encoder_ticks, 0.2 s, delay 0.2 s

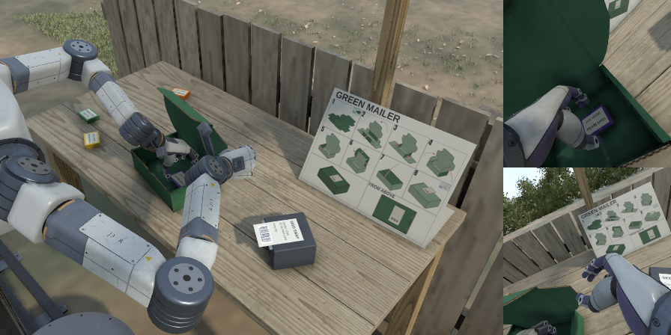R joints 53 64 -67 120 26 -35 121, 573 -155 197, 31 79 -53, 93 -37 0, 32, tips 15 23 125, 23 70 125, 6 70 125, -10 40 66, -21 38 59. L joints 78 25 -105 111 34 -78 98, 502 25 48, 0 0 -100, -100 2 0, 67, tips 15 -6 124, 24 -88 125, 6 -88 125, -10 -40 66, -22 -40 59. Torso joints 698. Base. Camera 28 -958 956, 46 61 -64, 80 -61 -1
2646,2777,1288,3418,2344,1653,3423,32,15,23,125,23,70,125,6,70,125,-10,40,66,-21,38,59,2937,2332,852,3315,2434,1162,3162,67,15,-6,124,24,-88,125,6,-88,125,-10,-40,66,-22,-40,59,698,0,0,2048

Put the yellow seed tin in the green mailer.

2648,2775,1288,3419,2345,1649,3422,32,15,23,125,23,70,125,6,71,125,-10,40,67,-21,39,59,3023,2450,877,3426,2514,1177,3084,74,15,-2,124,23,-92,125,6,-92,125,-10,-40,66,-21,-39,60,697,0,0,2048
